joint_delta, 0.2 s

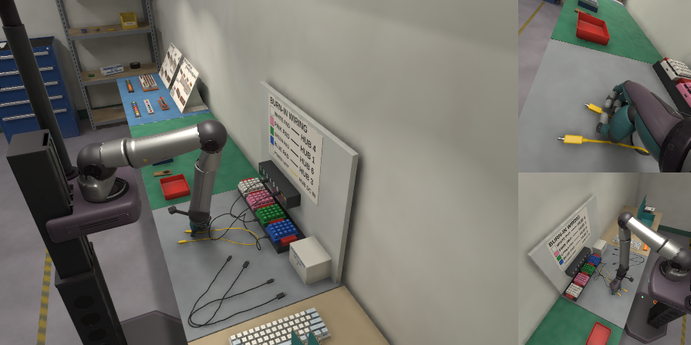R joints 18 79 11 113 -77 -29 1, 331 109 802, -22 11 -97, 45 89 0, 3, tips 18 34 105, 19 60 106, 6 44 73, -10 40 65, -21 40 58. Torso joints 855. Base. Camera 150 -1076 1838, 31 78 -54, 92 -38 -2

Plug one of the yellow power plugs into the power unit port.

R498512498489502499496505t500497502i500503501m500501501r500500501l500500500
